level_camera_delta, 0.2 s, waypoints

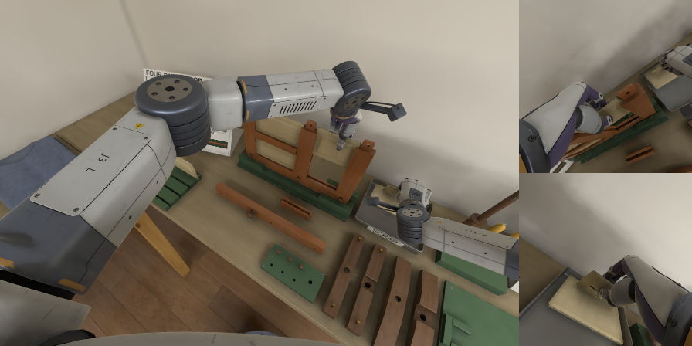R 476 619 427, 30 84 45, 44 -54 72, 5, tips 16 37 125, 21 57 126, 3 57 125, -10 41 66, -21 39 60. L 231 428 464, -5 99 -9, -56 -11 -82, 5, tips 15 -38 124, 22 -58 126, 3 -57 125, -10 -40 66, -22 -39 59. Base. Head 4 50. Camera 696, 0 77 64, 100 0 0

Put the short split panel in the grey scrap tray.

R500500500500500500495t500523491i499488496m501489495l500500500 L500544499500500500495t502472487i499512496m502512494r500500499l500500500 B500500500
